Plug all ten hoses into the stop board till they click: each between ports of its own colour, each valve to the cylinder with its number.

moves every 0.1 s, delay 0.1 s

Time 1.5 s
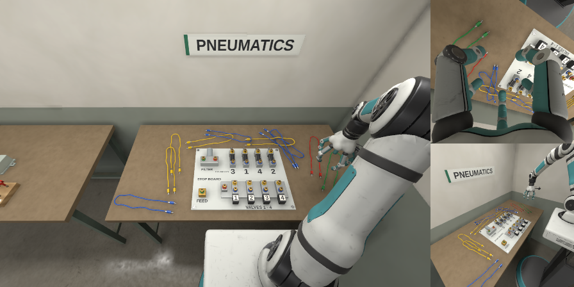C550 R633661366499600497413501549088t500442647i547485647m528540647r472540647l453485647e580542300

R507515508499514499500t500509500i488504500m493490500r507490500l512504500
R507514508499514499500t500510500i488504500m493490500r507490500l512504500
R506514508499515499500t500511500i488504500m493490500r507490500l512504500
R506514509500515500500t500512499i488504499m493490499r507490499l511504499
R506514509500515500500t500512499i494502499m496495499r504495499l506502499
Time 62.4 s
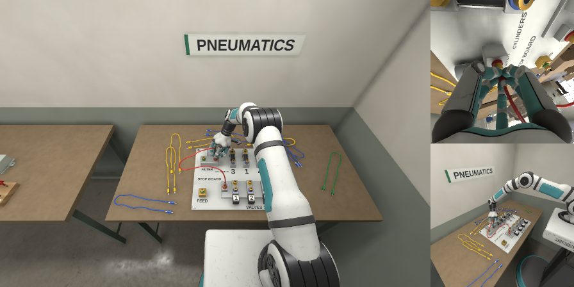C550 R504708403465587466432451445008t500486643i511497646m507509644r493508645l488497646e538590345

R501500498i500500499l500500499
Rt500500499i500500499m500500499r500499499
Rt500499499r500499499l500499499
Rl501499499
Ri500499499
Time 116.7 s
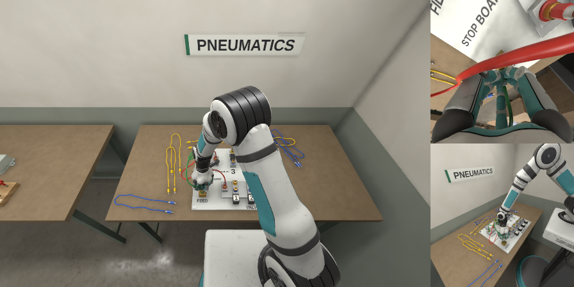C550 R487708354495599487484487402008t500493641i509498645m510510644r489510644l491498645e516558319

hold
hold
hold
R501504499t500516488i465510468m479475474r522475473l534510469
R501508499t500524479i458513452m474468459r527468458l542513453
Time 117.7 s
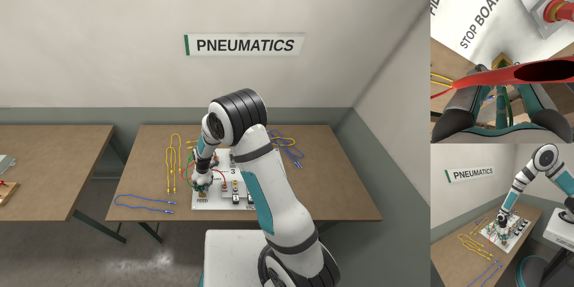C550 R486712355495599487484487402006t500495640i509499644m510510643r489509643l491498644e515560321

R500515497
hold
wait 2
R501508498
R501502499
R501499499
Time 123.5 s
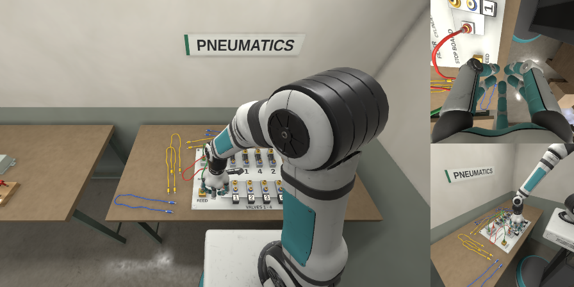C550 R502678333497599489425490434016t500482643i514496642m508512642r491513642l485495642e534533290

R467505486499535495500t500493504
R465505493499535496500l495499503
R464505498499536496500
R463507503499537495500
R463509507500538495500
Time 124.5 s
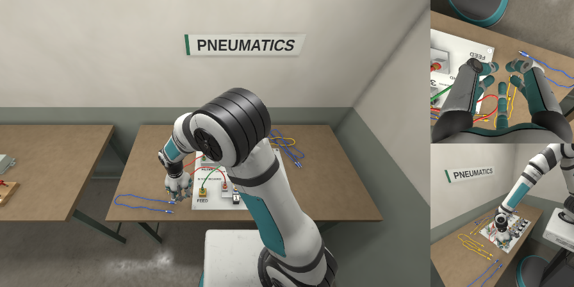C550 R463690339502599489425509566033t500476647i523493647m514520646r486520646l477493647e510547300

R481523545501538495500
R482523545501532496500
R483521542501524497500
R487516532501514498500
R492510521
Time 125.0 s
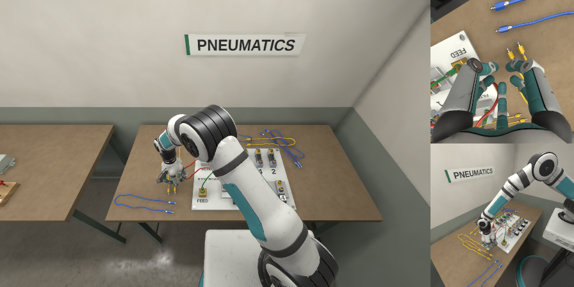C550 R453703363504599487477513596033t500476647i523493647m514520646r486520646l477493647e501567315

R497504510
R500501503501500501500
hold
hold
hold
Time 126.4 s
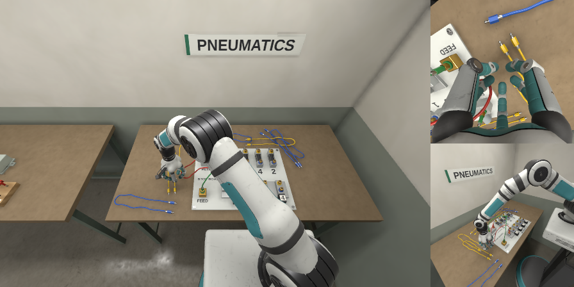C550 R451705367503599488479512597033t500476647i523493647m514520646r486520646l477493647e499573319

R495522486500502500500
R494526485501502501500
R495528486501502501500
R497527489
R499521493
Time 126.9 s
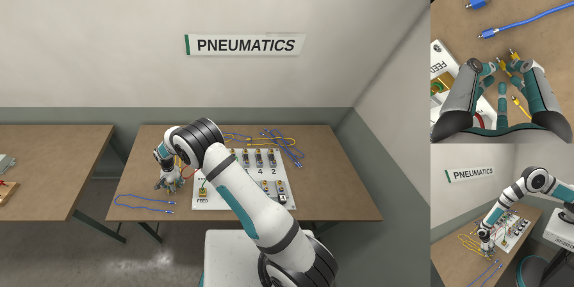C550 R448719360503599489482512598033t500476647i523493647m514520646r486520646l477493647e494579319

R500514497
R500509499
R501506499
R501503499
R501502499
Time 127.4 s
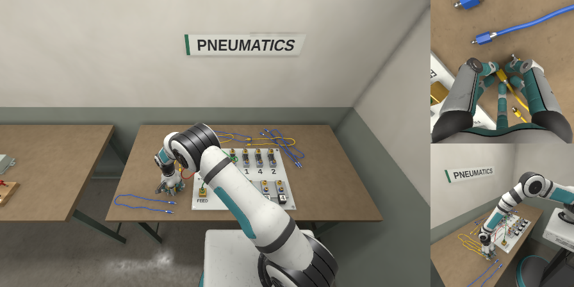C550 R448726359502599489482512598033t500475647i522492646m514520646r486519646l477493647e492585320

R501502499i502500501m500500501
Rt500504500i498501501m499498501r501498501l504501500
Rt500506500i496502501m498497501r502497501l506501500
Ri495502500l506502500
Rt500506499i494503499m497497500r503497500l506502499
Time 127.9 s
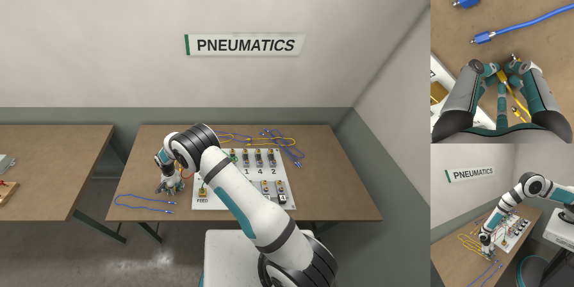C550 R447726360502599489482511598027t500479647i520493647m513517646r487517646l480493647e492585320

Rt500507499i494502499m497496500r501501500l506502499
Rt500507499i495502500r500501500l506502500
Rt500505499i495502500m500501500
Rt500502499i495502500m501500500l500500499
Ri495502500l500499499
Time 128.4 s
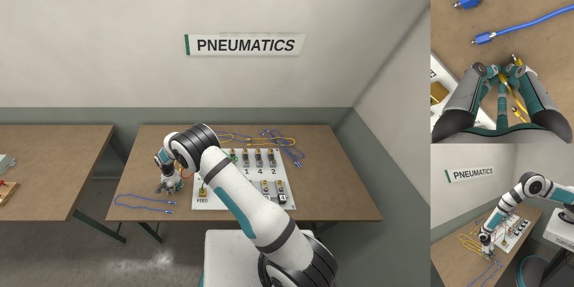C550 R447726360502599489482512598024t500482648i513496647m511516647r487518647l486496648e492585320

Rt500506497i496501497m497496498r502496498l506501497
Rt500510496i492502494m495492496r505493496l511503495
Rt500513494i488504491m492489493r508489494l515505492
R501501499t500512494l514504493
R501498500i489503493m492492494
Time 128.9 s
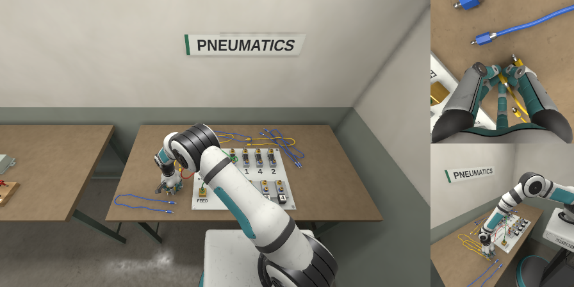C550 R447726359503599488482512598021t500483647i511497646m510513646r488517646l487497646e492585320

R501495500i489502494l513502493
R502493499
R501490499t500508496r509492494l514501493
R501490499
R501493499
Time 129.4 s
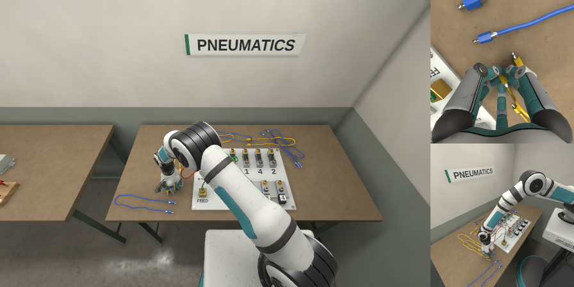C550 R448723359502599489482512598018t500485646i511498646m510512645r488515646l487498646e493583319

Ri489501494m491493495l514500492
hold
hold
R501497499t500515492i479504487m485486488r515485488l523503485
R501496499t500523484i469507475m478477477r522476477l534506473
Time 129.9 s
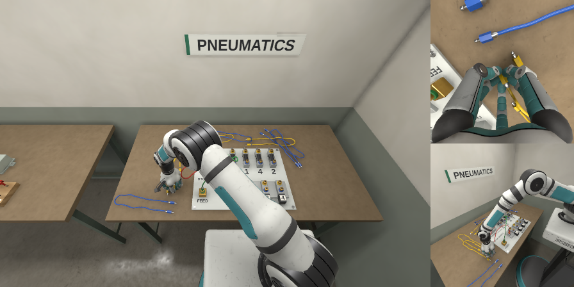C550 R448722359503599489482512598017t500486646i511498646m510512646r488515646l488497646e493582319

R501495499t500526481i466508470m476474472r524474473l537507468
R501494499
R501491499
R501488499i467508471
R501485499t500520485i467508471l536507468
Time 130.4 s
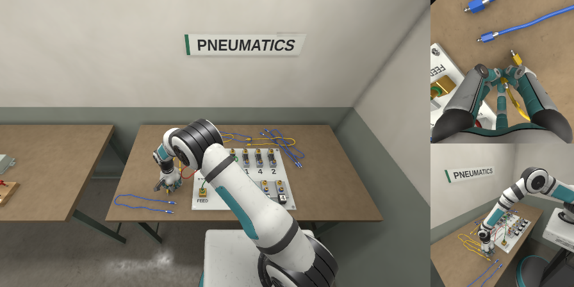C550 R448719359502599489482512598011t500490644i510498645m510510645r489512644l490497645e494580319

R501484499
R501485499t501519486i467508472m475476472r524477474
R501488499
R501493499
Rt501519487m474477472r524478474l537506467
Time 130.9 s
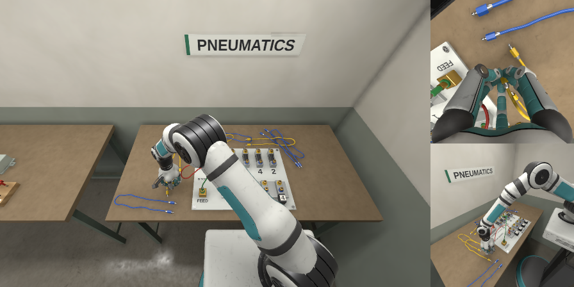C550 R448712359502599489482512598011t500490644i510498645m510510645r490512644l490497645e495575317

hold
hold
R502491503t501527478i458511455m470469456r529470460l544509450
R504481509t501529475i457512451m469467452r530469456l545510446
R507469517t501529475i457512450m469467451l545510445
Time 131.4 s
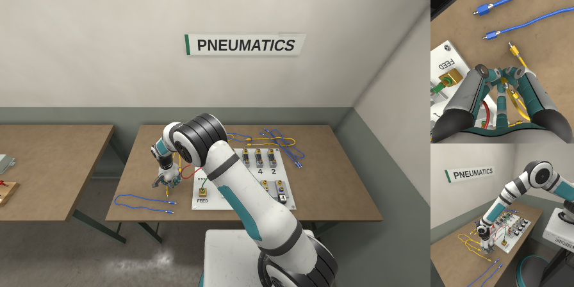C550 R448709360503599488482512598010t500491644i509498645m510510644r490512644l490497645e496574317

R510461523t501528476r531469456
R511456526501498501500t501528476i457511451m468468451
R512456526502497503500
R515458529503494505500
R518462533504492506500t501527476l545510444
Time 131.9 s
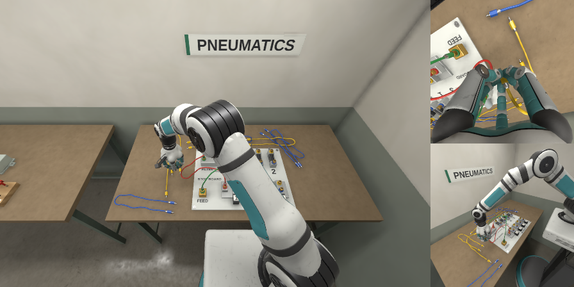C550 R453688374499600491478509597009t500491643i509498645m510510644r490511644l490497645e504565317

R522469536505491507500t501527476
R525476539507490508500t501527477i457511452m468468450r532470456
R528484541508489508500t501527477
R530490541508488508500t501527478r532470455
R532495541509487508500t501526478m467468450
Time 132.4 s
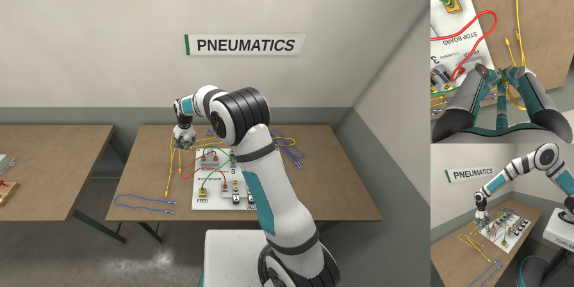C550 R467674399484599502457492590009t500492643i510498645m510510644r490512644l490497645e519559321

R534496540510487509500t501526478l546509444
R538496535511487509500t502526478m467468449
R543497530512487508500t502526478
R548497521512488507500t502526479l545509444
R552498512512488507500t502526479i457510452r533471455
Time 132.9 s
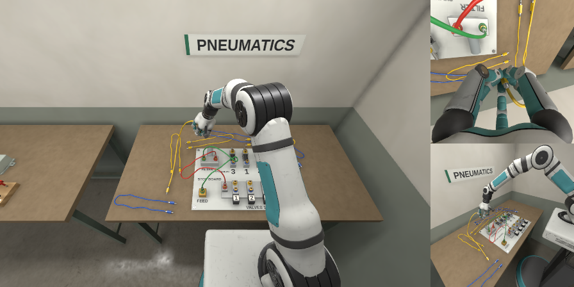C551 R486673417469594514441469575009t500492643i510498645m510510644r490511643l490497645e529559325

R554499504513488507500t502526479l545509443
R554500498512489506500t502526479i457510451m466468448
R553503495511490505500t502526479
R552508494511491504500t502526479m466469449
R547520494510492504500t502525480
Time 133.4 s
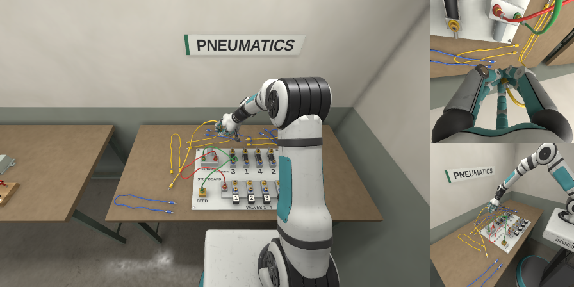C550 R514674418454585526433448553009t500491643i510498645m510510644r490512643l490497645e546554325

R539531495509493503500t502525480
R527540497506495502500t502525480
R516543498504497501500t502525480
R508539498t502525480m466469448r534471454
R505531498t502525480
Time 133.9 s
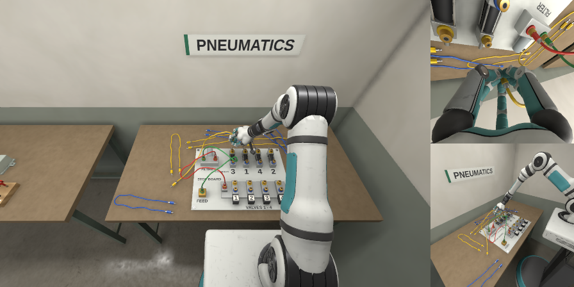C551 R530694417447579531431439539009t500491643i510498645m510510644r490512643l490497645e556564332

R503521498t502525480
R501512498t502524480m465470449
R501505499t502524481l546509442
Rt502524481
Rt502524481
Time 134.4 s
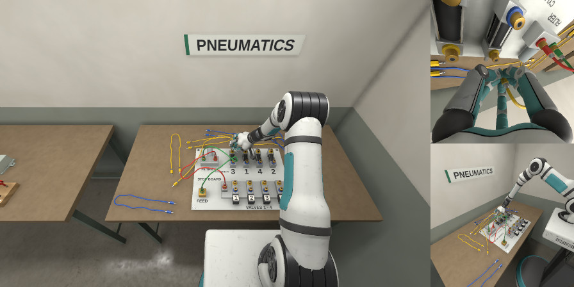C550 R531703417448579531431439539009t500491643i510498645m510510644r490512643l490497645e558571337

Rt502524481
Rt503524482
R500499498500499501500t503524482r534472454
Rt503524482i456510451m465470448
Rt503524482i456510450r535472454
Rt503524482
R500502499500500498500t503524482
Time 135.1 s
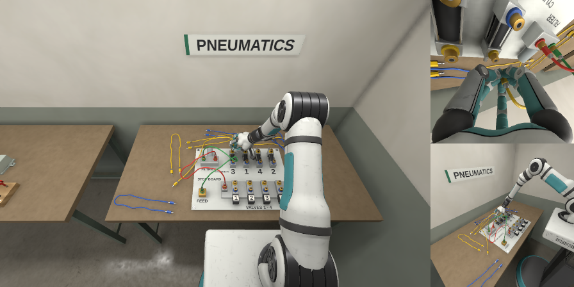C550 R531703417447579530431439539009t500491644i509498645m510510644r491512643l490497645e558571337

R500506499499500497500t503523482m464470448
R499507499t503523482
R500507500t503523482
R501507499t503523482
R501506498t503523482
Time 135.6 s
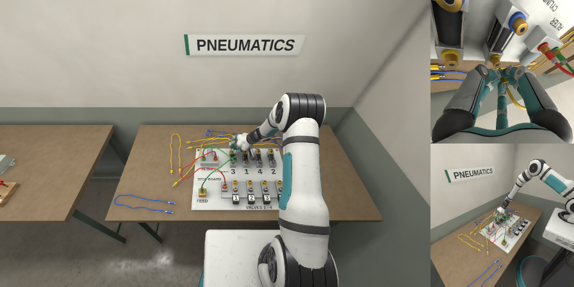C550 R530706417449581530429441539009t500491644i509498645m509510644r491512643l491497645e557573338

R501504499t503523482
R501503499t503523483m464471447l545508441
R500503499t503523483i457510452
R500504499t503522483i456510451
R499504499t503522483i457509452r535472453
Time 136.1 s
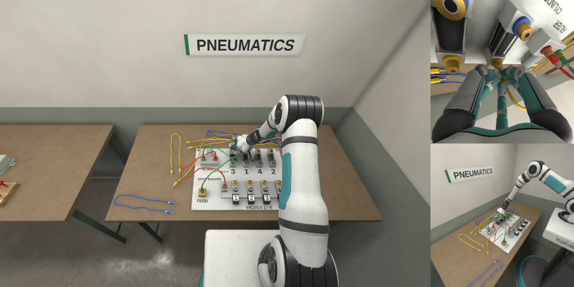C550 R531709417449581530429441539009t500491644i509498645m509510644r491512643l491497645e557575339

Rt503522483
Rt504522483
Rt504522484i457509453
Rt504522484
R500505499t504522484
R500508500t504522484
R500509500t504522484
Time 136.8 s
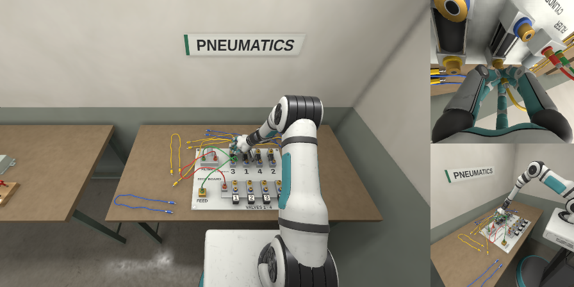C550 R531710417449581530429441539009t500491644i510497645m509510644r491512643l491497644e557576340

R499507500t500530471i457513449m473465454r525466457l542514450
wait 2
Rt500528474i457512450l543512450
hold
R498505501
R499502500
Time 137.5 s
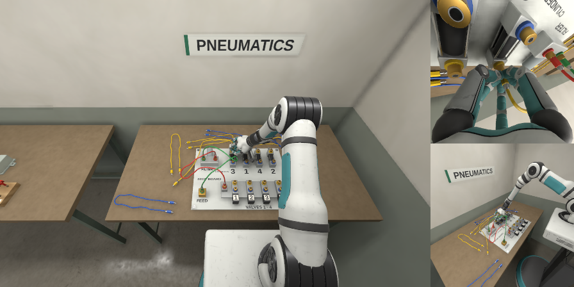C550 R531710418449581530430441539008t500493642i509499644m510510644r490511643l490498644e557577341

R501500500t500521483i464510466m476471468r523473470l536509466
R501499500t500508495i485504491m490488492r509489492l515504491
Rt500499500i500501500m499500500r500500501l500501500
Ri500500499m500500499r500501500l499500500
Rt500500499i500500499m500500499r500500499
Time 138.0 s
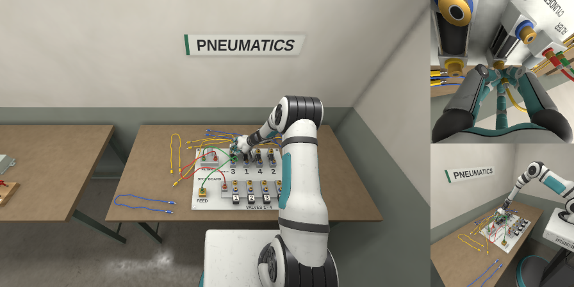C550 R531710417449581529429441539012t500491643i511498646m511512646r488512645l489498645e558576340

Rt500500499i500500499l500500499
Rt500499499i501499499m500500499r500500498l498499499
hold
Rr500500499
Ri501500500m500500499
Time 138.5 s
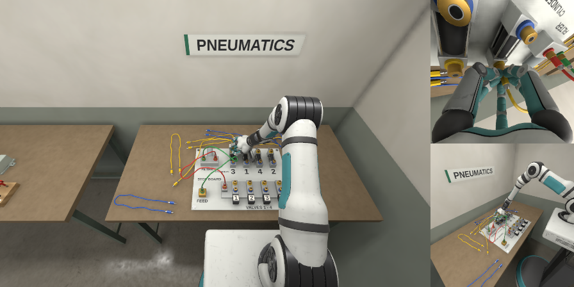C550 R531710417449581530429441539016t500489642i513498644m512513645r487514643l487498644e558576340

R500498499500500499500
R499496499497500494500
R498495499493500489500m499499499
R497494500492500487500
R497494501493500487500
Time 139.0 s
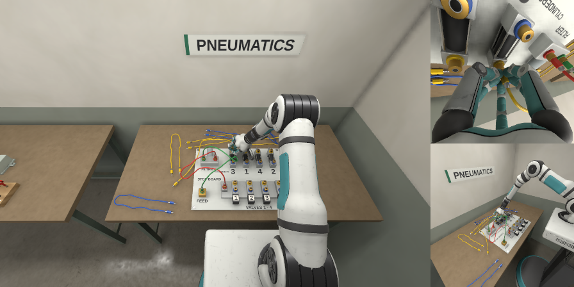C550 R531709417461589522422455544016t500489642i513498644m513513644r487514643l486497644e553574339

R499495501496500492500m499499500
Rt500497502i503499501m499500501r500501501l497499501
Ri503498501
R501499499500500500500t500493504i502497502m500504502r499505503l498498502
Rt500499504i498499502m498501502r501502503l502499502
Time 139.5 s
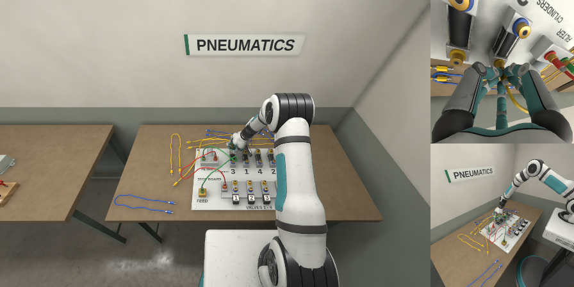C550 R530708417467593519419462545018t500487644i516496645m512513645r487515644l484497645e551573338

Rt500500502m497499501r502500502
Rt500504501i496501501r503497501l504501501
Rt500505500i494502500m497496500r503496500l505501500
Rt500505500i494502499m499500500r503495500l506502500
Rr504495500l506502500
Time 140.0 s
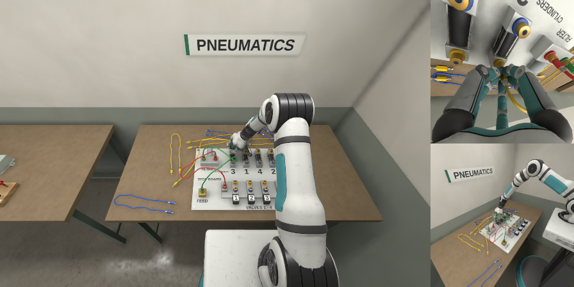C550 R530708417468593519419462545015t500488647i512496648m510514647r490514647l488496647e551573338

Rt500502499i496501498m498497499r501498499l503501499
Rt500516489i476507483m485479484r514482485l523506483
Rt500527479i462511466m476467468r522470469l536511466
Rt500528477i460512462m476467465r523469466l538511462
Rt500528477i460512460m475467464r524469465l539511461
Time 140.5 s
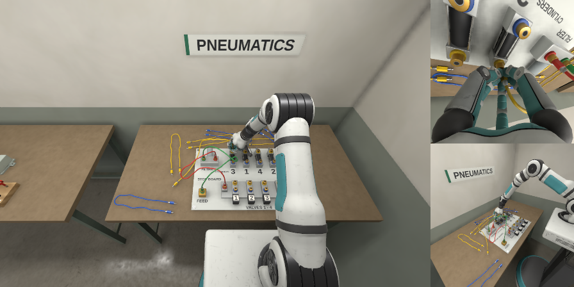C550 R530708417468593519419462545009t500491645i510497647m509511646r491511646l490498647e551573338

Rt500531474i457513454m473465458r526467460l542512455
Rt500533470i455514447m471463451r528465453l544512448
Rt500534468i454514444m471462448r528464450l545512445
hold
Rt500534469r528464451l545512446
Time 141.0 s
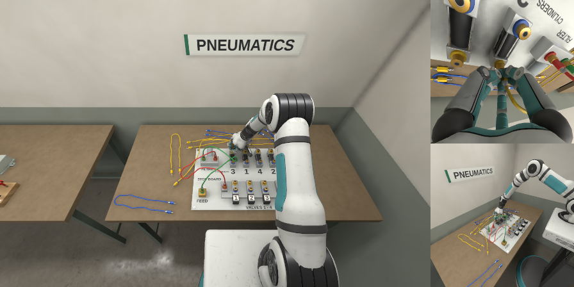C550 R530708417468593519419463545008t500492645i510498646m509510646r491510645l491498646e550573338

R500499500
R500502500501500501500
R499506500
R499509500501500501500i454513446m470463449r529465451
R498512501
R498514501t500534468i454514445m471463448r528463450l544512446
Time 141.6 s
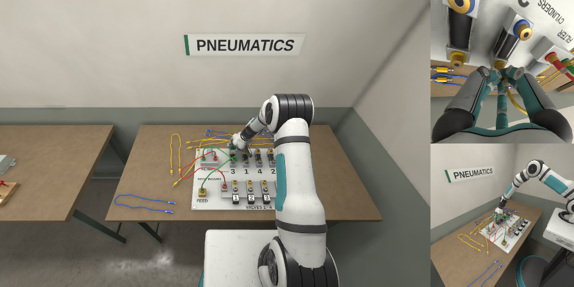C550 R530709418467592520419461545008t500493645i510498646m510510646r491511645l491498646e551574340

R497515501
R497516501
R497513501
hold
hold
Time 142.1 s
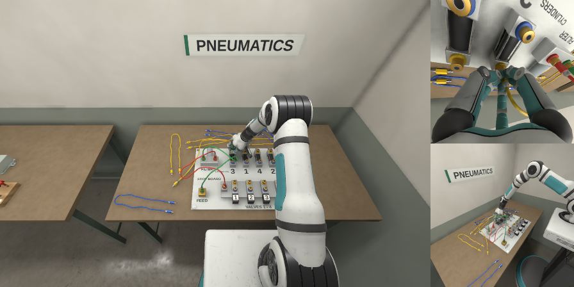C550 R530711419466592520419461545007t500493644i510499645m510510646r491511645l491499645e550575341

hold
R498507501
R499501500
R499498500
R500496500
hold
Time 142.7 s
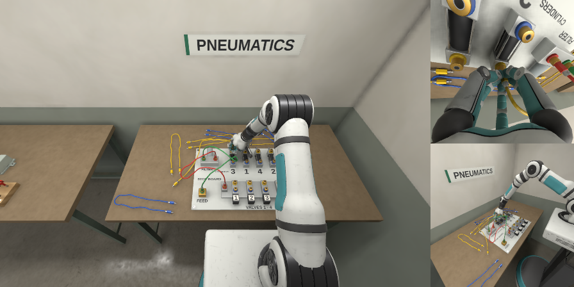C550 R531710417467592519419462545007t500493644i510499646m510510646r491510645l491499645e551574339

hold
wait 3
R500497500t500529475i458512456m473466459r526467460l541511457
R500498500t500513491i479506485m486483486r513483486l521506485
Rt500499500i499500500m500499500r500499500l501500500
Ri500500499m500501500r500501500l500500499
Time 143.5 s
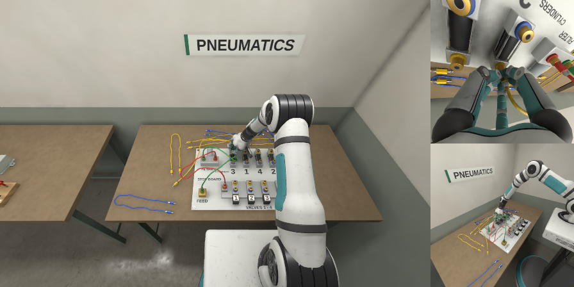C550 R531710417467592520419462545009t500492645i510498646m510510646r490511646l490498646e551574339

Rt500500499i500500499l500500499
Rt500501499i500501499m500500499r500500499
Rt500499499i501500499m500501499r500501499l499500499
Rt500494499i506498499m502505499r497505499l494498499
Rt500487501i511496500m504509500r495509500l489496500
Ri511495500m504509500
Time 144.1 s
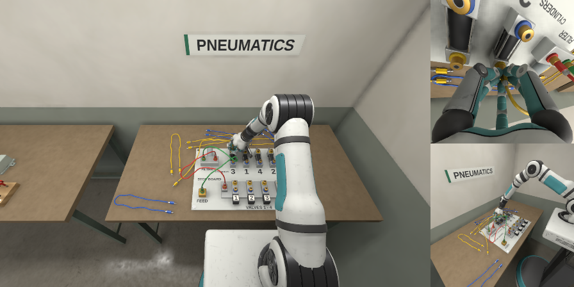C550 R531710417467592520419461545018t500487644i515496645m512514646r488514645l486497645e551574339

Ri507497501m502505501r498505501l494497501
R501498498t500497501l497498501
R504491497t500495501i504499501m502503501r498503501l495498501
R508482495t500492500i506498500m504505500r496506500l492497500
R514472492t500492500i507497500m504506500l492497500
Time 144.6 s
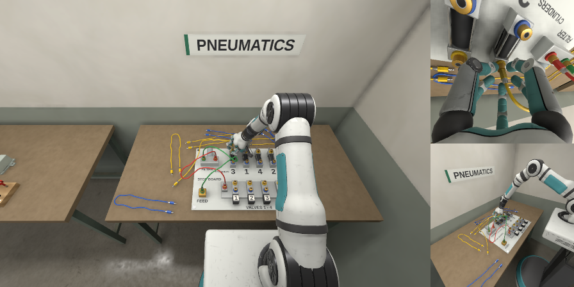C551 R532707417467592520419461545037t500474647i525492647m516522647r484522646l476493647e551573338

R518465489
R521463487499500499500m501502500
R523464486498500498500
R521463487498500498500
R517464490499500498500
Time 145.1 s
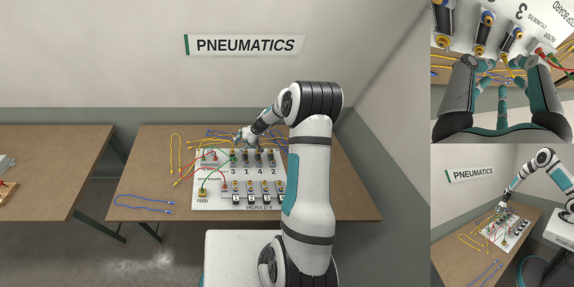C550 R542689411469593519419463545049t500468646i531490646m519526647r481527646l469490646e555559329

R512472493499500498500
R507481495
R503490498
hold
R501499499
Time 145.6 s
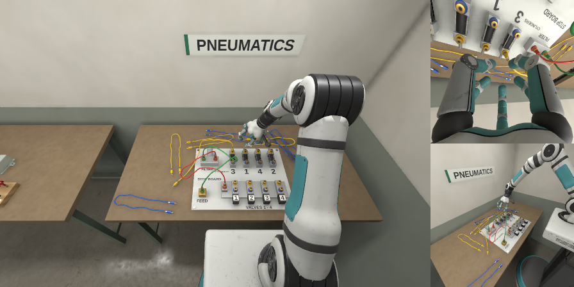C550 R546678408471594518418465546049t500468646i531490646m519526647r481527646l469490646e557551321

hold
R500498499t500501500i499501500m499498500r500499500l501500500
R495491501499502500500t500505500i496502500m497495500r502496500l505501500
R488482503498504500500t500508500i492503500m495493500r504494500l508503500
R476471504496508500500t500510500i490503500m493491500r506492500l510504500
R465466504495512501500t500510500i490503500m496495500r507491500l510503500
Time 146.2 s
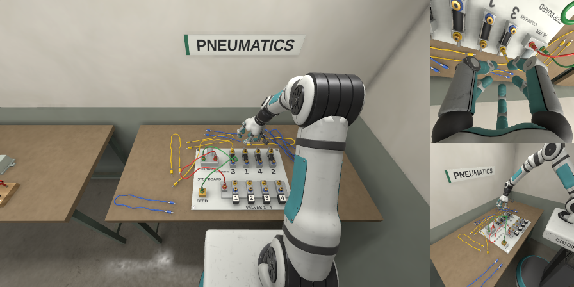C550 R542672409471594517420467551039t500473646i526492647m516522647r483523646l474491647e555550320

R454474499494514501500t500505500i495501500m496495500r503496500l505502500
R446486493492516501500t500504500i496501500r503496500l504501500
R442494490492519501500t500503499i495502498m496495498r503496498l505502498
R442498489492521501500t500510495i486505492m491488492r508489493l514504492
R443499488491522501500t500500501i499500500m500499500r501499500l501500500
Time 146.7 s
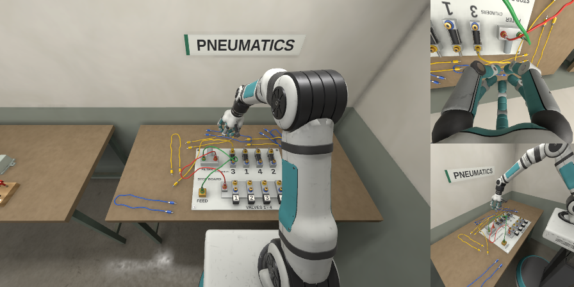C550 R514663407475596513441475576020t500482646i517494646m510514646r489515646l483495646e544546315

R443499488491523500500t500498502l497499502
R443499489491524500500i506498504
R443499488491525500500
R444501487491525500500t500499500
R445504484491525499500m500501500
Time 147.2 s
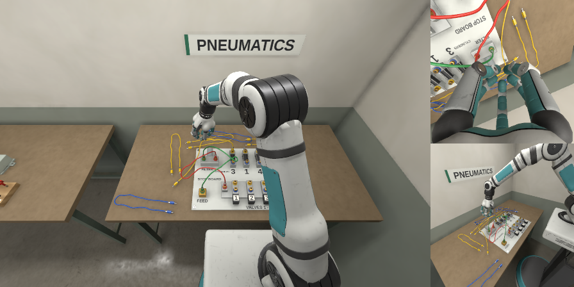C550 R482663401481598506481490598020t500482647i517494647m511514647r490514646l483494646e529549316

R448510480492525499500
R452517475492525498500
R455522471493525498500
R457525470493524498500t500499500i502500500m501501500r499501501l498499500
R462528469494522498500t500495500i505499500m503504500r497504501l495498500
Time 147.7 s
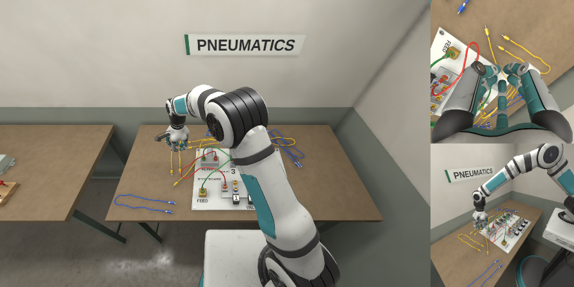C550 R454672388486599499528505596021t500482647i517494647m511515647r490514646l483494647e514557316

R472534469494521498500t500494500i506498500m504505500r496505500l494498500
R493540472495520498500m503504500
R514545476496519497500
R525544480496516498500
R527540483497513499500
